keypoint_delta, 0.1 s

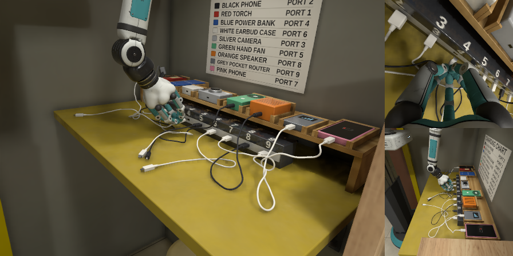R -36 257 805, 50 79 35, 43 12 -89, 6, tips 0 -11 147, 8 -2 144, 7 9 146, -6 10 146, -10 -4 146. Base. Camera 300, 2 34 94, 100 -5 0

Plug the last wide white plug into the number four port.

R503501503502501492496499504t500507496i494502497m494492495r504493495l508503495 B500500500
